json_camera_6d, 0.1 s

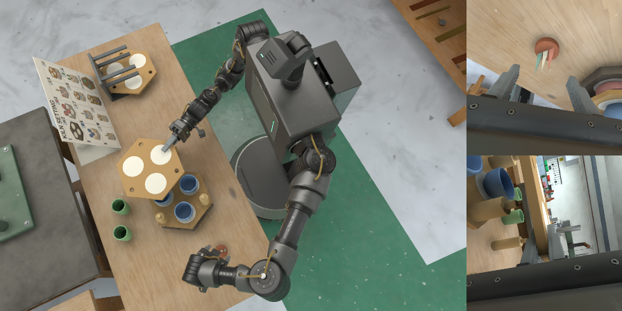R -265 -22 1378, -59 78 -22, -4 -30 -95, 12. L -58 377 1354, 22 -5 97, -88 -45 17, 76. Base. Camera 1495, -2 -33 -94
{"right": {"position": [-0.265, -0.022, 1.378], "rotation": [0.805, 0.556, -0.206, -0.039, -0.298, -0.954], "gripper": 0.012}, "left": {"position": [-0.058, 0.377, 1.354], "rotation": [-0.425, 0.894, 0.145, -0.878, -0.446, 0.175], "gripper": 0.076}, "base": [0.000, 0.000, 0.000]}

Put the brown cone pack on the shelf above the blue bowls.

{"right": {"position": [-0.219, 0.016, 1.355], "rotation": [0.813, 0.545, -0.206, -0.018, -0.331, -0.944], "gripper": 0.000}, "left": {"position": [-0.057, 0.376, 1.353], "rotation": [-0.425, 0.893, 0.144, -0.878, -0.446, 0.174], "gripper": 0.076}, "base": [0.000, 0.000, 0.000]}
